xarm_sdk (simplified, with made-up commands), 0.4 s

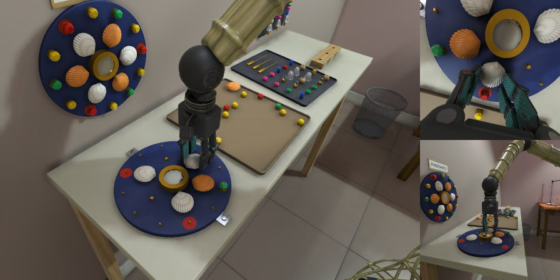R 794 -19 34, 0 1 -100, 96 -28 0, 45. Base. Camera 631 418 523, 21 -70 -69, -93 -35 6
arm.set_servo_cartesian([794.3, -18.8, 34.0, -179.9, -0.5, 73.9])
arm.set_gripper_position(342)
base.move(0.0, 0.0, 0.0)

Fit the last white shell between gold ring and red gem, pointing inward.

arm.set_servo_cartesian([794.7, -19.0, 17.4, -179.9, -0.3, 73.9])
arm.set_gripper_position(268)
